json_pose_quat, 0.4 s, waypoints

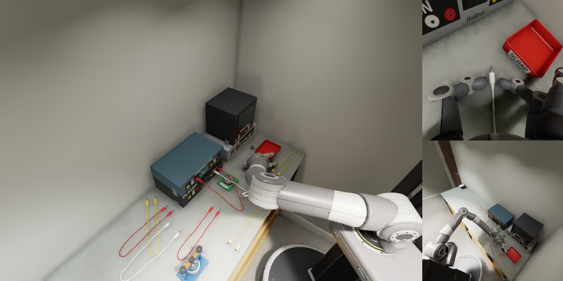R 220 -627 12, -25 -63 -74, -97 13 22, 20, tips 0 -22 157, 30 125 157, 0 21 160, -30 125 157. Base. Camera 671 211 1017, -15 -73 -67, -98 20 -1
{"arm": {"position": [0.220, -0.627, 0.012], "rotation": [0.329, 0.642, -0.674, 0.154], "gripper": 0.020, "thumb": [0.000, -0.022, 0.157], "index": [0.030, 0.125, 0.157], "middle": [0.000, 0.021, 0.160], "ring": [-0.030, 0.125, 0.157]}, "base": [0.000, 0.000, 0.000]}

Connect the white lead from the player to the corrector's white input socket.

{"arm": {"position": [0.220, -0.626, 0.009], "rotation": [0.331, 0.644, -0.673, 0.151], "gripper": 0.013, "thumb": [0.000, -0.019, 0.158], "index": [0.030, 0.124, 0.157], "middle": [0.000, 0.017, 0.160], "ring": [-0.030, 0.124, 0.157]}}
